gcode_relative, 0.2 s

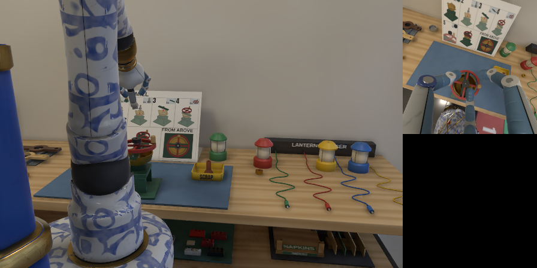R 412 218 321, 61 35 -71, 26 -94 -24, 38, tips 0 -27 146, 24 13 146, -23 14 146. Base. Camera -398 -445 503, 85 45 -28, 47 -88 0

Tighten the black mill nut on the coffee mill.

M2
